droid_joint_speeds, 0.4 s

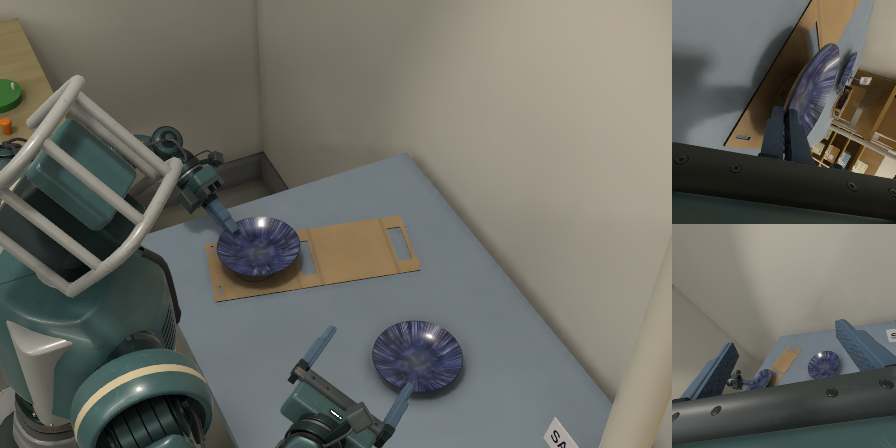R joints 13 50 60 134 -71 84 24, 314 -329 1248, 78 61 -8, 54 -75 -38, 110. L joints -24 62 13 98 -60 65 5, 376 360 844, 33 -77 -55, 21 -51 84, 4. Torso joints 374. Base. Camera -81 -1038 2289, 32 64 -70, 90 -43 1

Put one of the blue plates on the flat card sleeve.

[0.00, 0.00, 0.00, 0.00, 0.00, 0.00, 0.00, 0.00, -0.04, -0.02, 0.02, 0.01, -0.01, 0.00, -0.02, 1.00, 0.000, 0.000, 0.000, 0.000]
